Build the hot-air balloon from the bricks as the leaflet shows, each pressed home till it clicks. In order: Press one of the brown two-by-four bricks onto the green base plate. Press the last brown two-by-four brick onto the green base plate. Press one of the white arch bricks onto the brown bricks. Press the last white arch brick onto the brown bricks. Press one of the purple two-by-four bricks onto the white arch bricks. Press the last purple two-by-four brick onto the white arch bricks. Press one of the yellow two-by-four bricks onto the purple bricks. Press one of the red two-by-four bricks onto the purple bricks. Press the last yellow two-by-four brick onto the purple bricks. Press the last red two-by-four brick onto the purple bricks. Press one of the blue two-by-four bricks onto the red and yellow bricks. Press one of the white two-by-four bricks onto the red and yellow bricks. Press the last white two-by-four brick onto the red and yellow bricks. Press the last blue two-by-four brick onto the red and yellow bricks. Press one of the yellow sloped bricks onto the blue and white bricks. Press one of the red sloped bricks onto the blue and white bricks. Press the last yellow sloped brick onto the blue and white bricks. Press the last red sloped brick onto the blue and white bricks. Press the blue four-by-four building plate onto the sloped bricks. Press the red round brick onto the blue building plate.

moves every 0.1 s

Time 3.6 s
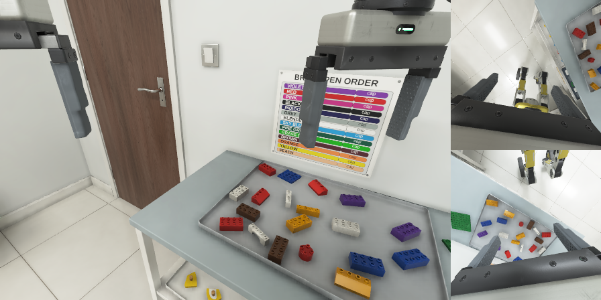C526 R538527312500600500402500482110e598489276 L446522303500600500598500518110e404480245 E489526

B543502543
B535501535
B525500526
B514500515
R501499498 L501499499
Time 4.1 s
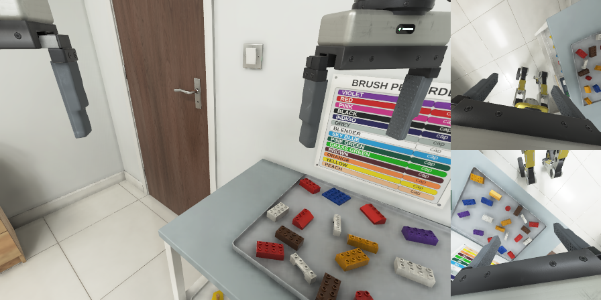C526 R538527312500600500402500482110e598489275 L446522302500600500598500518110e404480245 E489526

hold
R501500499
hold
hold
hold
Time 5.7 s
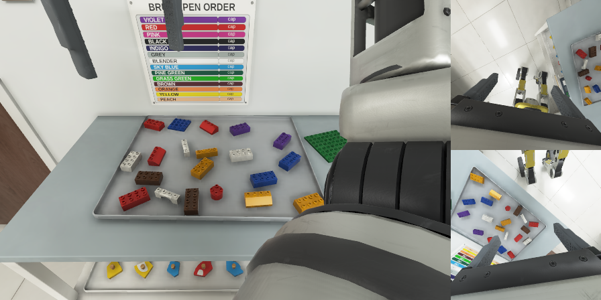C540 R472521318500600500439500421110e541484331 L410517250500600500561500579110e416474179 E448540

hold
hold
hold
hold
R503506508500502500460
R507514516500505500460
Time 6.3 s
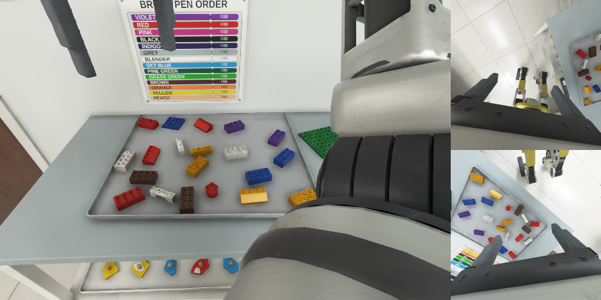C540 R472523320500600500438500421086e540485333 L409517249500600500560500580110e417474178 E447541

R508530520500509500460
R507545519500513500460e511527516
R506555515500518500468
R505560511500521500500
R504561508500523500500e505529514
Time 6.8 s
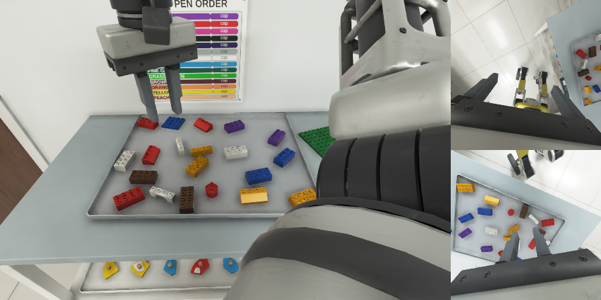C540 R475550328500600500417500444029e546498340 L409516249500600500560500580110e417474178 E447541

R503562507500524500500e502532514
R502562506500523500500e500531512
R501561504500522500500e498530510
R501558503501519501500e498528508
R501553502501516501500e496524506
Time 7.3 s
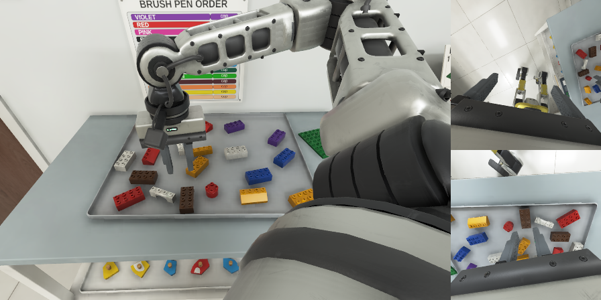C540 R476584331500600500402500482029e545515347 L409516249500600500560500580110e417474178 E447541

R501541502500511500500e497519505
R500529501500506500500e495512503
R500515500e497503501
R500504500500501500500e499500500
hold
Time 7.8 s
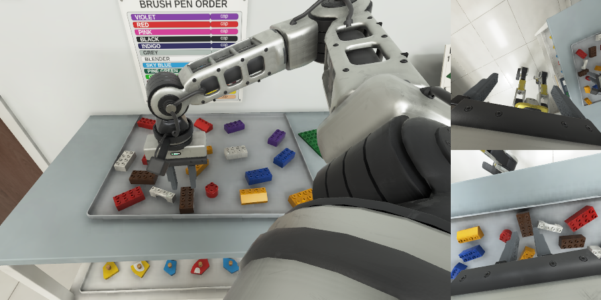C540 R476595331500600500400500491029e543520348 L409516249500600500560500580110e417474178 E447541

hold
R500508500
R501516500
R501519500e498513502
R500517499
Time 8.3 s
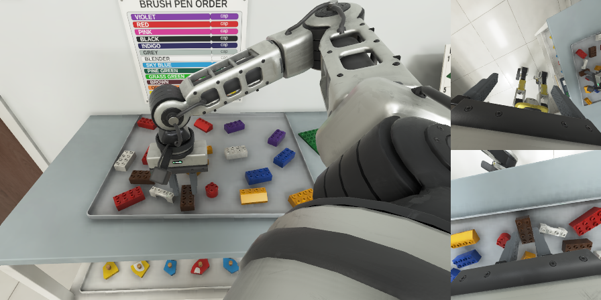C540 R476601331501600500400501490029e542523349 L409516249500600500560500580110e417474178 E447541

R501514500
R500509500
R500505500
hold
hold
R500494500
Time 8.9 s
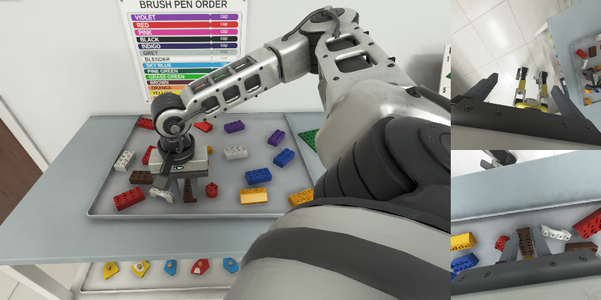C540 R476604331501600501400501490030e542525349 L409517249500600500560500580110e417474178 E447541

R500486500
R499487500500501501500
hold
R500499500
hold
R500500501
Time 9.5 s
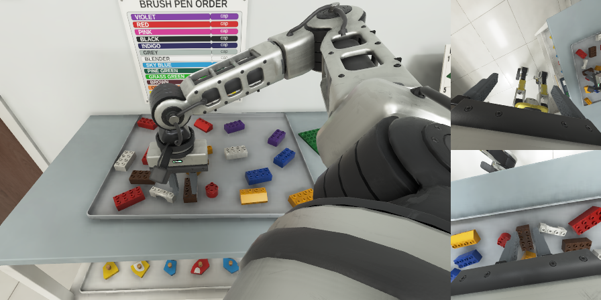C540 R476600331500600500400500491029e543524349 L409516249500600500560500580110e417474178 E447541

R501500507
R503500514
R503500517500501500500
R503500516
R502500509
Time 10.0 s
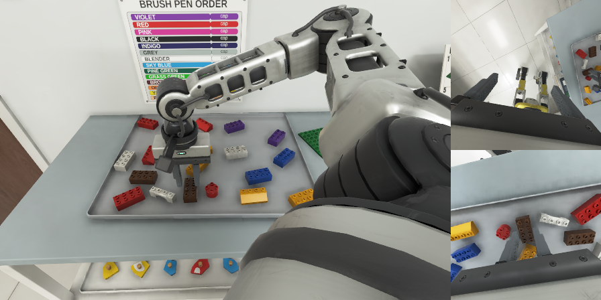C540 R478600338500600500400500492029e546525348 L409516249500600500560500580110e417474178 E447541

hold
hold
R500507500
R500513500
R500513500
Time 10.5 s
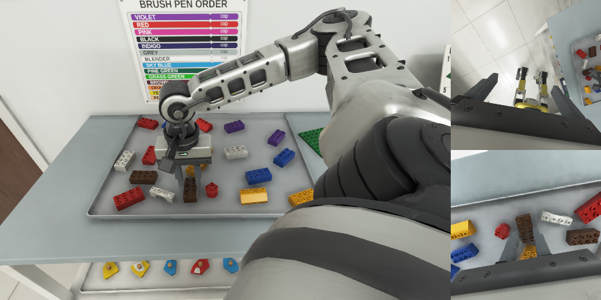C540 R478602338500600500400500492029e546525348 L409516249500600500560500580110e417474178 E447541

R500509500
R500505500
hold
hold
R500501500500500500483
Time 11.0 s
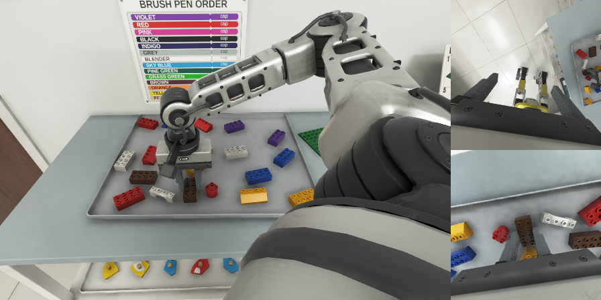C540 R478605338500600500400500492029e545526348 L409516249500600500560500580110e417474178 E447541

hold
R500501500
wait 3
R500499500
R500489500500501500500
R503478502500502500500
R519472509500506500500
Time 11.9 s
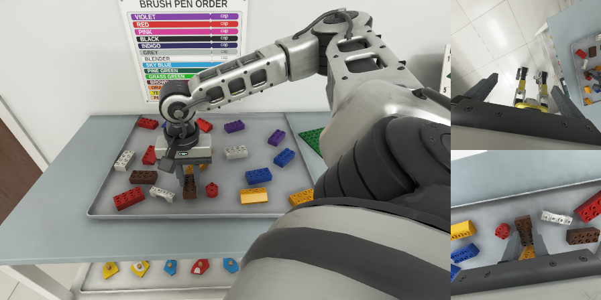C540 R478600339500600500400500494024e547525348 L409516249500600500560500580110e417474178 E447541

R537474517500511500500
R551484523499515500500
R558495526500518500500
R559502527500521499500
R560505527500522499500e542527465
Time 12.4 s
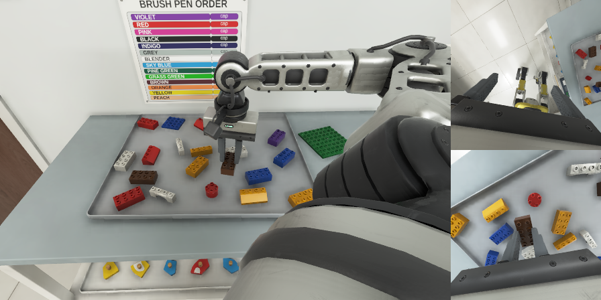C540 R505593351499600500403499523024e576534335 L409516249500600500560500580110e417474178 E447541

R560507528500524499500
R560508527500525499500
R561508528500525499500
R560507528501525499500e517512474
R560506528501525499500e512513478
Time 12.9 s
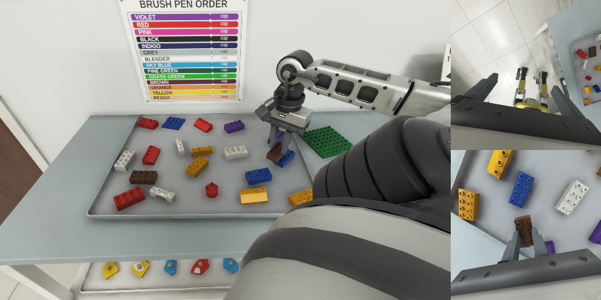C540 R538597366500600500424500565024e591545317 L409516249500600500560500580110e417474178 E447541

R560504528500524499500e508507485
R560502528500523499500e505502491
R559501528501521499500e502501496
R558500528501518499500e500499500
R554501526501515499500e497498506
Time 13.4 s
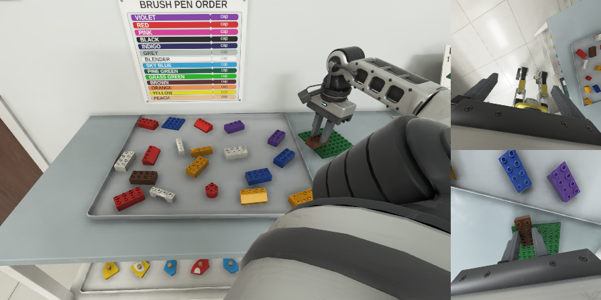C540 R571598381499600499457500590024e593547312 L409517249500600500560500580110e417474178 E447541

R541505520501511499500
R526507514501506499500
R512505507
R503502503500501500500
R500500501
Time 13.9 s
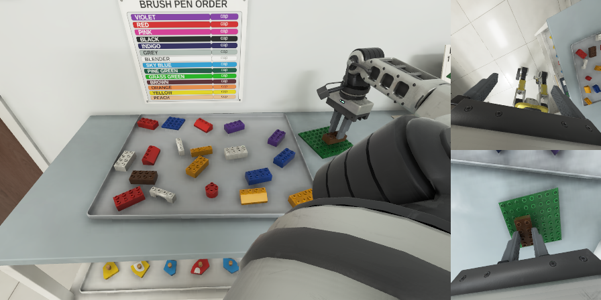C540 R584600387500600500467500594024e592546315 L409516249500600500560500580110e417474178 E447541

hold
R499500500501500500508
R497504501501499500500
R495507502500499500500
R496505502
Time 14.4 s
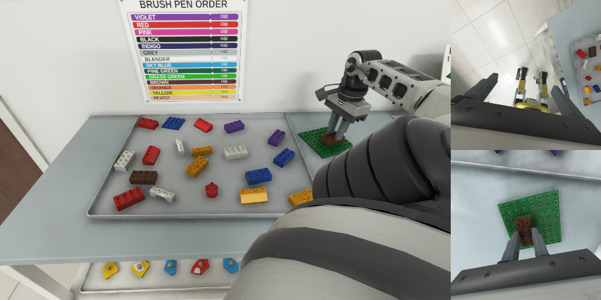C540 R582602387500600500467500594025e592546315 L409516249500600500560500580110e417474178 E447541

R499502500500500500508
hold
hold
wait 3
R500502500
R500505500
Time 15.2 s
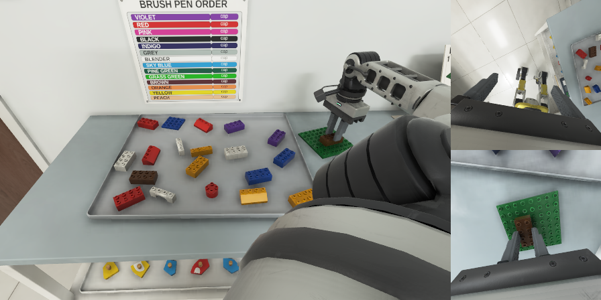C540 R582603387500600500467500594025e592546315 L409517249500600500560500580110e417474178 E447541

R500508500
R500511500
R500515500
R500518500
R500518500
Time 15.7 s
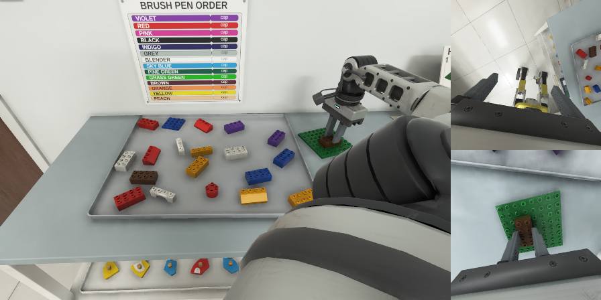C540 R582604388500600501466499594025e592546317 L409517249500600500560500580110e417474179 E447541

R501519500
R501517500e500507497
R501509500e500506499
R500501500
R500499500
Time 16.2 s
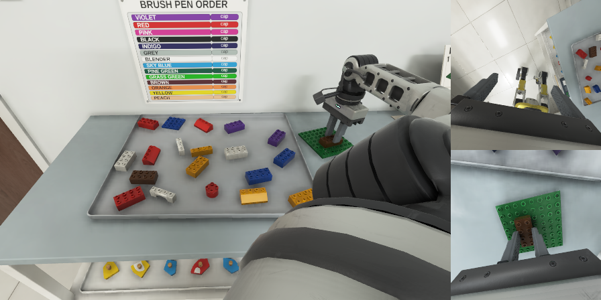C540 R582604387500600500467500594025e592547315 L409517249500600500560500580110e417474178 E447541

hold
hold
R500499500
R500499500500500500510
R500500500500500500505
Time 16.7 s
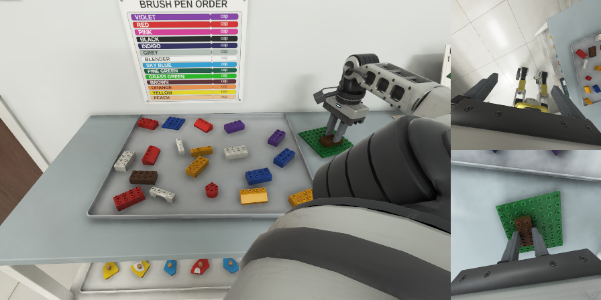C540 R582604387500600500467500594034e592546315 L409516249500600500560500580110e417474178 E447541

hold
R500500500
hold
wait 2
R496491499500501500532
R489483497500504500500
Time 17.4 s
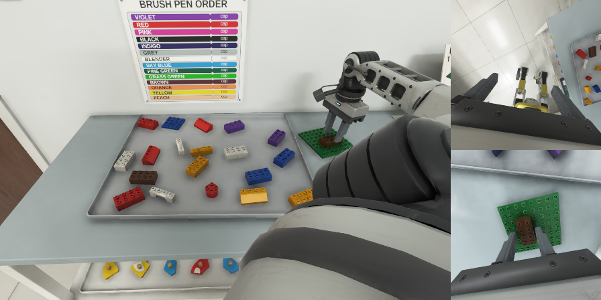C540 R581601387500600500468500595054e592546315 L409516249500600500560500580110e417474178 E447541

R472485492500509500500
R455491488500513500500e499503501
R445496485500517500500e497505503
R441499484500521500500e495502507
R440500483499524500500e492499512
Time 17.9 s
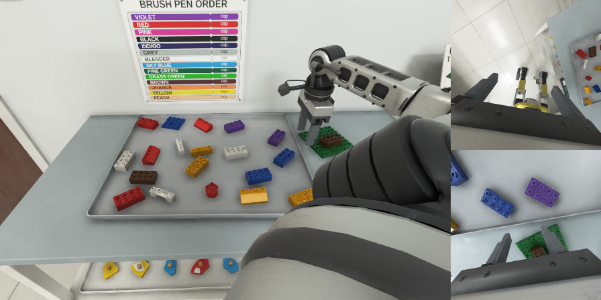C540 R554598379501600501498499600062e591547316 L409516249500600500560500580110e417474178 E447541

R439500483499526501500
R439500483500527501500
R439500483500528501500
R440499483500530501500
R440499484500531500500
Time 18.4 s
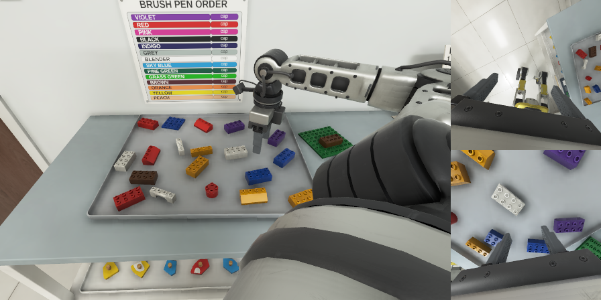C540 R521597370500600501549499587062e583540328 L409517249500600500560500580110e417474178 E447541

R440500484500530500500
R439500483500530501500
R439500483500530501500
R439500483500530501500
R439499484500529501500
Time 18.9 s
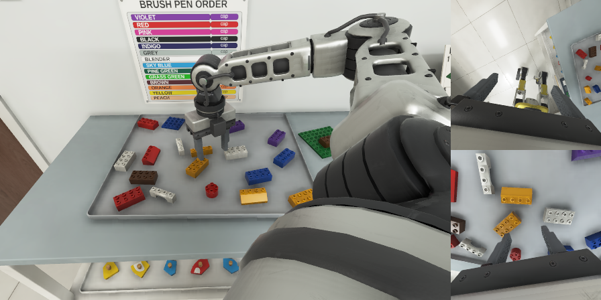C540 R487597360501600500588499547062e559527344 L409517249500600500560500580110e417474178 E447541

R440499484500527501500
R440499483500525501500
R440500483500523501500
R442500485500520501500
R448501486500516500500
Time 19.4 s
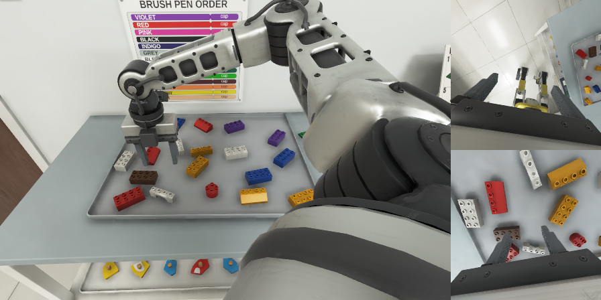C540 R455597351500600500600500506062e527521349 L409517249500600500560500580110e417474178 E447541

R461504489500511500500
R475508493500507501500
R488506497
hold
hold
R500500500500500500500
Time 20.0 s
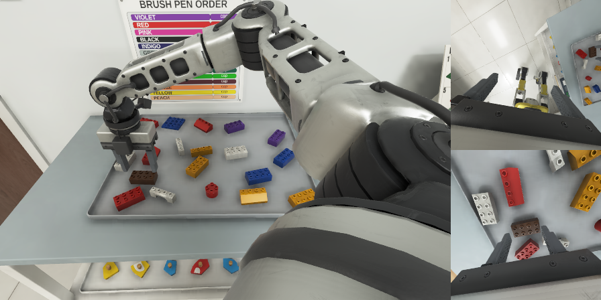C540 R445600349500600500600500497062e514522348 L409517249500600500560500580110e417474178 E447541

hold
R500501500
R500506500
R500512500500501500500
R500513500
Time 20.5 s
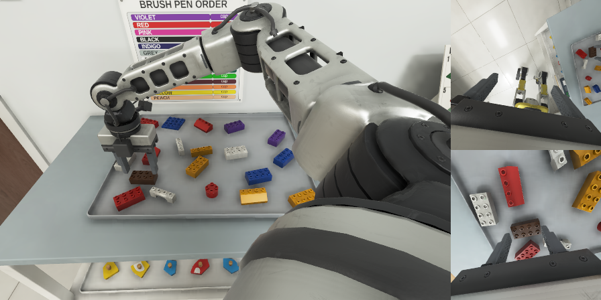C540 R445602349500600500600500497062e513523348 L409517249500600500560500580110e417474178 E447541

R501509500
R500504500
hold
R500500500
hold
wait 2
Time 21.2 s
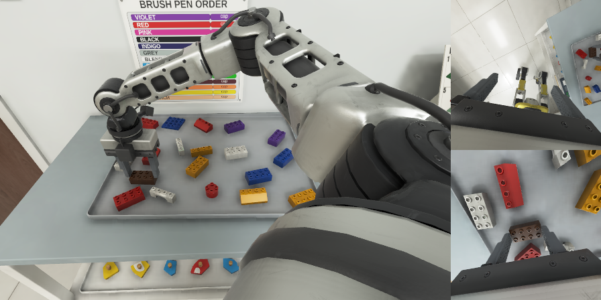C540 R445605349500600500600500496062e513525348 L409517249500600500560500580110e417474178 E447541

R500500500500500500482
hold
hold
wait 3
R500494500
R500483500
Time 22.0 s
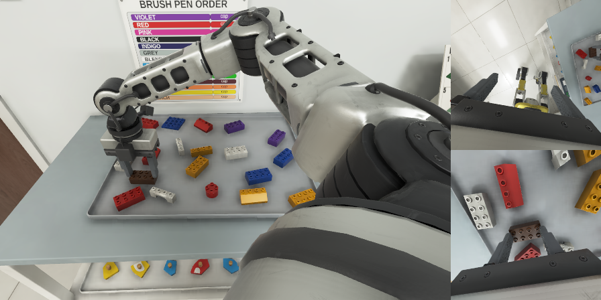C540 R446604349500600500600500496056e513524348 L409517249500600500560500580110e417474178 E447541

R510475503500499500500
R528472509500498500500
R545478516500497500500
R555489520500496500500
R559497521500496499500
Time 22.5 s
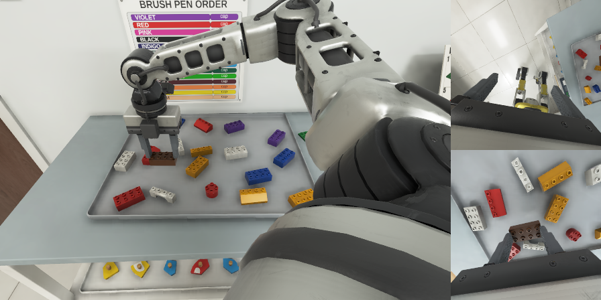C540 R463592355499600500600501501056e533521349 L409517249500600500560500580110e417474178 E447541

R561501521500495499500
R561502520500495499500
R560502520500495500500
R560502521500494500500
R561502521500494499500
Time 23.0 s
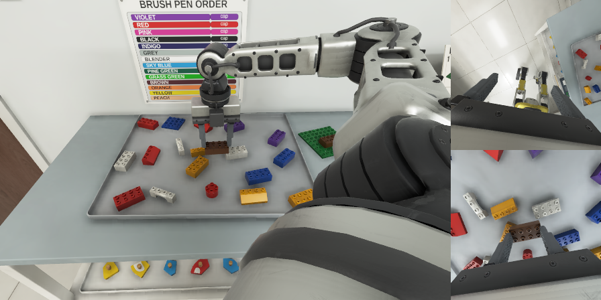C540 R496593366499600500599501511056e564529342 L409517249500600500560500580110e417474178 E447541

R561502521500494499500
R560502521500494499500e534519474
R560502521500494500500e529520475
R560503521500494500500
R561502521500495499500
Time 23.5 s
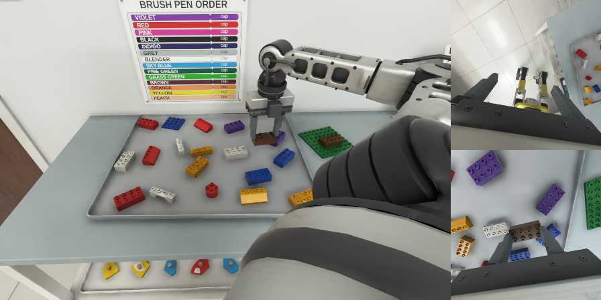C540 R530594378499600500598501522056e583539328 L409517249500600500560500580110e417474178 E447541

R560501521500495499500
R560501522501495499500e510509487
R561501522501495499500
R559500521500495500500
R556500520500496500500
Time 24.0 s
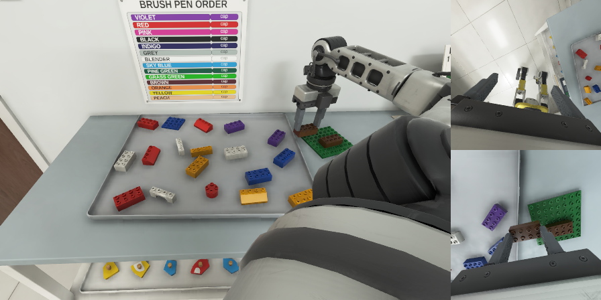C540 R564595389499600499595501531056e588542322 L409517249500600500560500580110e417474178 E447541

R546502517501497499500e498498503
R533506513501498499500e496501505
R518507508
hold
R501500501
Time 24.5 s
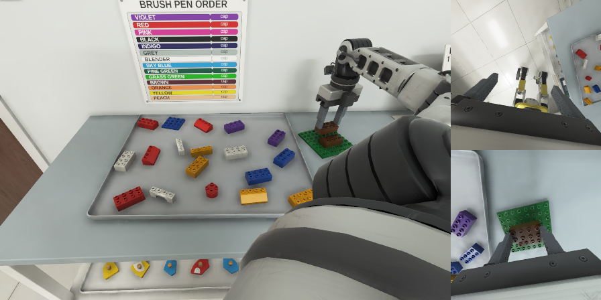C540 R579597395500600500594500533056e587542323 L409517249500600500560500580110e417474178 E447541

hold
hold
R500507501500500500508
R500513501
R500513499
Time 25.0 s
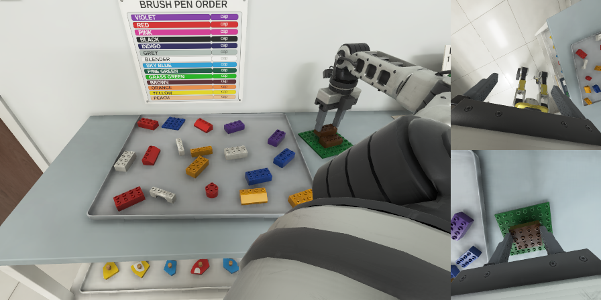C540 R579601395500600500594500533056e587542323 L409517249500600500560500580110e417474178 E447541

R500509498
hold
hold
R500500500
R500500500500501500508
hold
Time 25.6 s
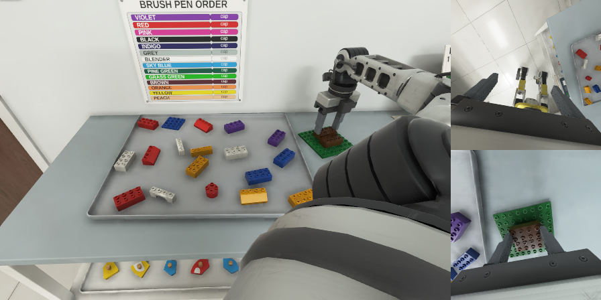C540 R580602395500600500594500533057e587542323 L409517249500600500560500580110e417474178 E447541

R500500500500500500500
hold
hold
R500506500
R500511500
R500512500
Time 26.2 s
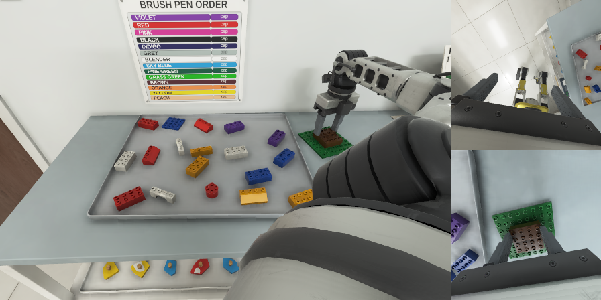C540 R580604395500600500594500533057e587542324 L409517249500600500560500580110e417474179 E447541

R500516500
R501519500
R501520500
hold
R501519500
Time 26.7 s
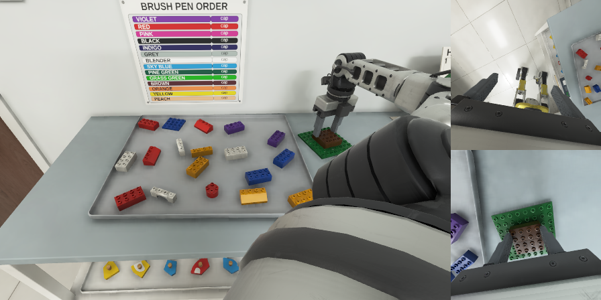C540 R580605396500600501594500533057e586542325 L409517249500600501560499580110e417474179 E447541

R501510500
R501502500
R500500500
R500499500
Re500503499
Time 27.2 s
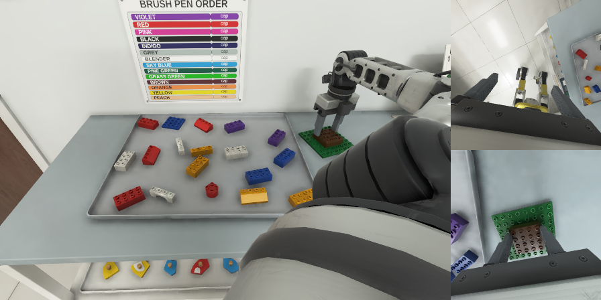C540 R580604395500600500594500533057e587542323 L409516249500600500560500580110e417474178 E447541

hold
hold
R500500500500500500510
R500500500500500500505
hold
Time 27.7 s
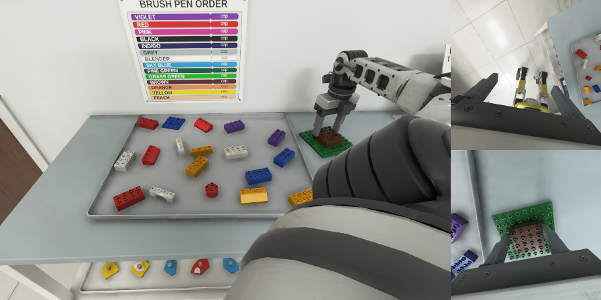C540 R580604395500600500594500533062e587542323 L409516249500600500560500580110e417474178 E447541

hold
hold
hold
R496491499
R489482499
R471484496
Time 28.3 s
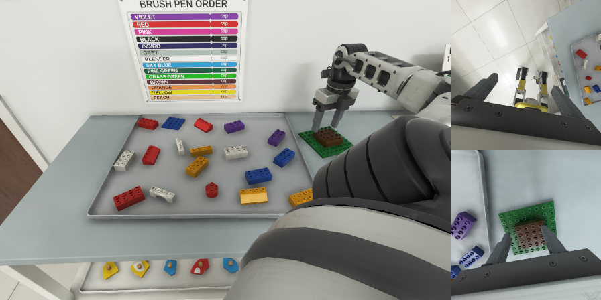C540 R576599394500600500594500533062e587542323 L409516249500600500560500580110e417474178 E447541

R452491494
R442496493e493499508
R438499492
R437499493
R437499492
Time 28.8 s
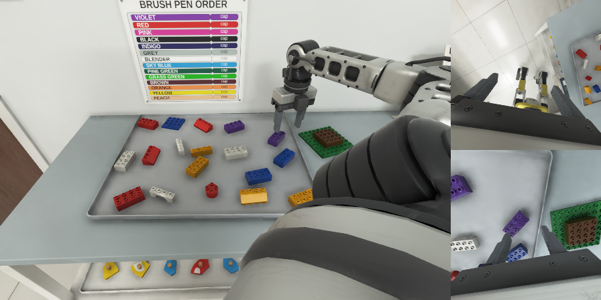C540 R543597390500600500594499533062e583539328 L409517249500600500560500580110e417474178 E447541

R437499492
R437498492
R437498492
R437497492
R438497493
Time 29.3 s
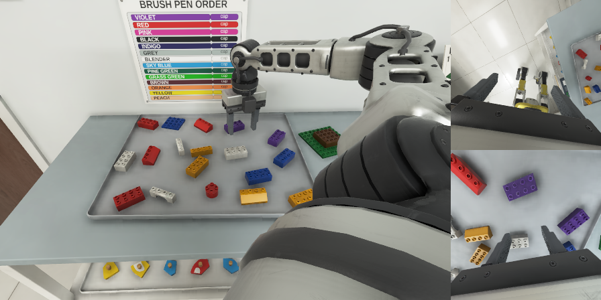C540 R508596386500600500594500533062e566530341 L409517249500600500560500580110e417474178 E447541

R438498493
R437498492
R437498492
R440499493
R445501494500501500500
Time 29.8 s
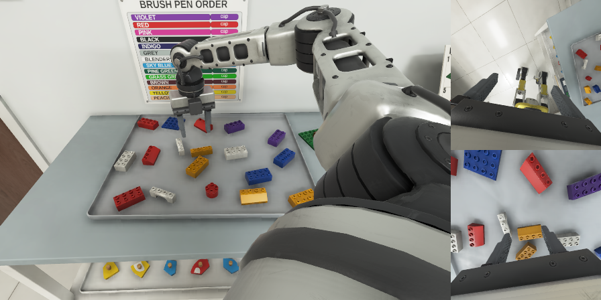C540 R474596381500600500595500533062e540525349 L409517249500600500560500580110e417474178 E447541

R458504495
R473508496
R488506499
R497502500
hold
hold
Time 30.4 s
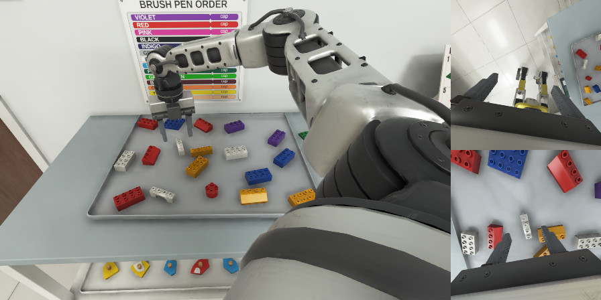C540 R464598380500600500595500532062e527525350 L409517249500600500560500580110e417474178 E447541

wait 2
R501500501
hold
R501499500
hold
R500500500
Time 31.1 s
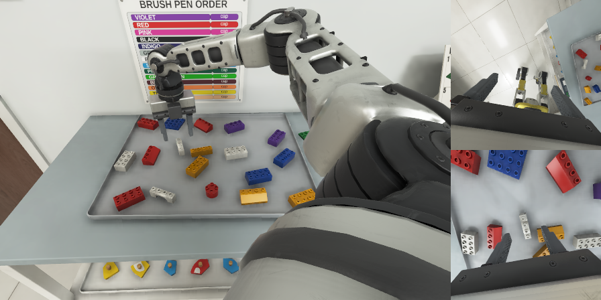C540 R464598380500600500595500532062e527525350 L409517249500600500560500580110e417474178 E447541

hold
R500503500500500500460
R500508500500500500460
R500511500500500500462
R500512500
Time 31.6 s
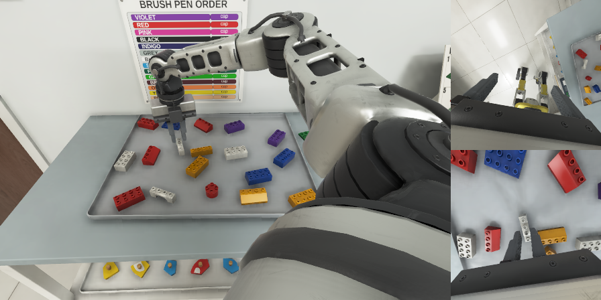C540 R464601380500600500595500532019e527526350 L409517249500600500560500580110e417474178 E447541

R500511500
R500509500
R500507500
hold
hold
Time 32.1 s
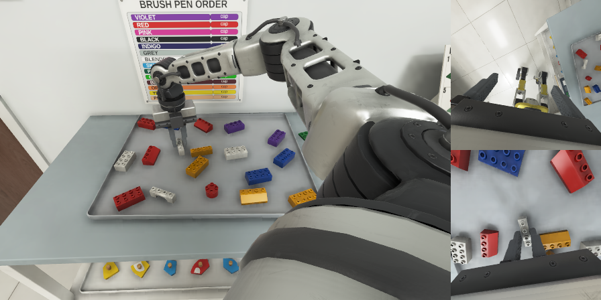C540 R464605380500600500595500532019e526528350 L409517249500600500560500580110e417474178 E447541

hold
R500499500500500500481
hold
hold
hold
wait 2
